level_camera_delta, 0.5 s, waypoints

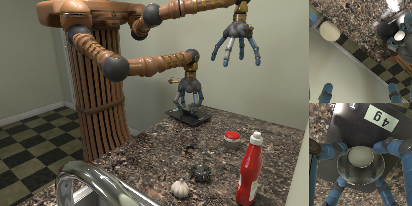R 183 452 1060, 0 100 0, 94 0 34, 73, tips 0 -45 178, 47 -1 178, 0 47 178, -46 0 178. L 393 184 1037, 0 100 0, -63 0 -78, 195, tips 0 110 179, 110 0 179, 0 -110 179, -110 0 179. Camera 505, 0 37 93, 100 1 0

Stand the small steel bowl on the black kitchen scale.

R500494500500500499507t500497500i503500500m500503500r497500500 L500500499500500500500
